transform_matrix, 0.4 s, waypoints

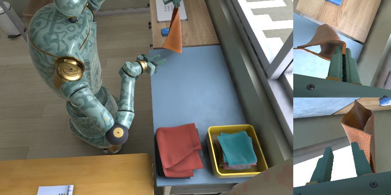R 515 -52 943, 74 60 -29, -63 78 -1, 32. L 602 93 1145, 25 41 -88, 92 17 34, 3. Base. Camera 464 -781 1695, -3 55 -83, 100 -3 -6
right matrix: -0.221 -0.630 0.745 0.515 -0.187 0.777 0.601 -0.052 -0.957 -0.006 -0.290 0.943; gripper: 0.032
left matrix: -0.290 0.924 0.248 0.602 0.895 0.170 0.413 0.093 0.340 0.342 -0.876 1.145; gripper: 0.003
base: 0.000 0.000 0.000

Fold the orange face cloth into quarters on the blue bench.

left matrix: -0.290 0.925 0.246 0.602 0.895 0.171 0.413 0.093 0.340 0.340 -0.877 1.145; gripper: 0.001
